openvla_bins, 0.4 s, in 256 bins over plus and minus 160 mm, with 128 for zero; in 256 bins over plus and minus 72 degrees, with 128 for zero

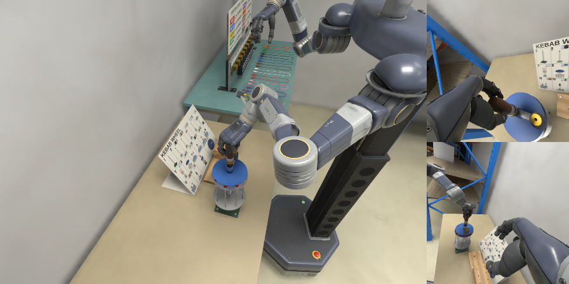R 215 -437 967, 0 94 35, -83 19 -52, 56, tips 15 11 124, 24 82 125, 7 82 126, -10 40 66, -21 39 60. L 63 28 857, 4 71 71, 90 -33 28, 26, tips 15 -25 125, 24 -67 126, 6 -67 125, -10 -40 66, -22 -39 59. Base. Camera 1753, -4 -71 -71

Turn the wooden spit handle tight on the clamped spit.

128 128 128 128 128 128 149 128 128 128 128 128 128 128 128 128 128 128 128 128 128 128 128 128 128 130 160 160 22 130 114 121 127 136 125 128 135 125 128 128 125 129 127 126 128 128 128
